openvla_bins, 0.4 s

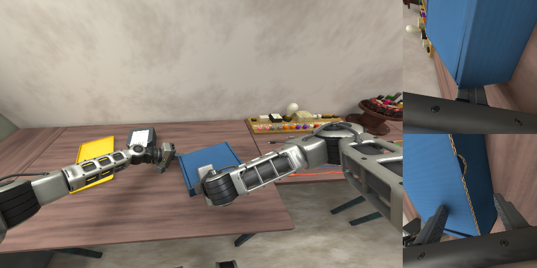R 5 179 503, -19 27 95, 29 94 -21, 73. L -70 105 615, 83 13 53, -44 75 50, 0. Base. Camera 539, 0 -72 -69

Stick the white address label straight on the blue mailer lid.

129 107 109 126 128 128 168 77 120 98 127 126 125 93 128 128 128
